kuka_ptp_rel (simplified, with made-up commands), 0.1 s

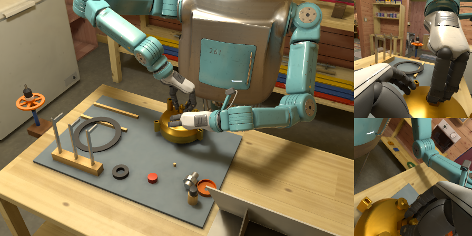R joints 119 47 -119 122 114 -38 -31, 383 -101 111, 0 -1 -100, -1 100 -1, 13, tips 15 31 125, 21 58 126, 4 60 126. L joints 50 8 -41 84 86 -76 2, 420 -82 87, -61 -43 -66, -50 86 -9, 66, tips 16 -7 124, 21 -87 125, 4 -88 125. Torso joints 288. Base. Camera 1243 112 792, -75 -20 -64, -27 96 1

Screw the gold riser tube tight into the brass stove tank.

R: PTP_REL {A1 2.75, A2 -0.56, A3 -3.10, A4 2.52, A5 -8.69, A6 2.93, A7 13.80}
R: GRIP(0.0)
L: PTP_REL {A1 -0.01, A2 -0.03, A3 -0.02, A4 -0.07, A5 -0.02, A6 0.02, A7 -0.03}
L: GRIP(64.4)
